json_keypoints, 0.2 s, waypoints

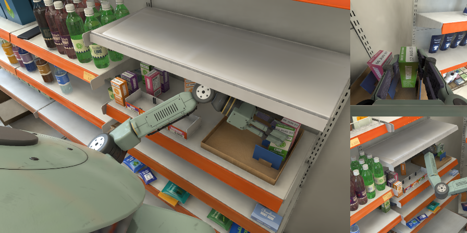R 641 -331 880, -22 -93 -30, -97 23 0, 37. Base. Camera 70 -172 1417, 72 19 -67, 22 -97 -4
{"arm": {"points": [667.6, -219.4, 915.9, 668.5, -337.5, 880.3, 612.9, -324.2, 880.4]}, "base": [0.0, 0.0, 0.000]}

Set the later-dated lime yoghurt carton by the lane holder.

{"arm": {"points": [668.9, -216.9, 921.3, 668.8, -335.0, 886.6, 615.2, -322.1, 886.7]}, "base": [-0.1, 0.0, 0.000]}
